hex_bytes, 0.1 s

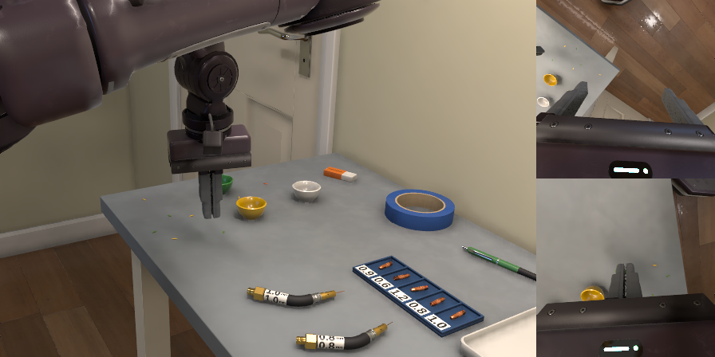R -72 393 840, 2 100 9, -97 4 -24, 2. L -323 160 959, 0 100 0, -91 0 42, 110. Camera 452, 1 38 93, 100 -3 0

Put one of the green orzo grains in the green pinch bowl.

6F87CB80D81A7C77CFFF0800801800800800800000
